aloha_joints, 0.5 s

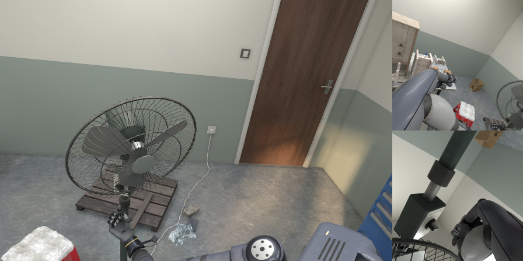R joints 62 7 127 59 74 -72 30, 519 -654 940, 24 -40 88, 65 -61 -45, 0, tips 22 44 81, 17 48 124, 6 44 75, -10 40 66, -22 39 60. L joints 91 37 -21 110 86 -88 92, 438 96 1428, 2 -90 -43, -100 1 -8, 96, tips 15 12 123, 21 -106 124, 4 -106 125, -13 -107 122, -28 -104 102. Torso joints 689. Camera 412 254 1864, -16 -86 -49, -99 11 13
[1.583, 0.643, -0.368, 1.914, 1.498, -1.529, 1.598, 1.00, 0.015, 0.012, 0.123, 0.021, -0.106, 0.124, 0.004, -0.106, 0.125, -0.013, -0.107, 0.122, -0.028, -0.104, 0.102, 1.079, 0.117, 2.214, 1.021, 1.290, -1.256, 0.522, 0.00, 0.022, 0.044, 0.081, 0.017, 0.048, 0.124, 0.006, 0.044, 0.075, -0.010, 0.040, 0.066, -0.022, 0.039, 0.060, 0.689]

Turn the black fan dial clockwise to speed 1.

[1.583, 0.643, -0.368, 1.914, 1.498, -1.529, 1.597, 1.00, 0.015, 0.012, 0.123, 0.021, -0.106, 0.124, 0.004, -0.106, 0.125, -0.013, -0.107, 0.122, -0.028, -0.104, 0.102, 1.112, 0.228, 2.156, 0.899, 1.255, -1.151, 0.500, 0.00, 0.021, 0.044, 0.080, 0.017, 0.048, 0.124, 0.006, 0.044, 0.074, -0.010, 0.040, 0.066, -0.022, 0.039, 0.060, 0.689]
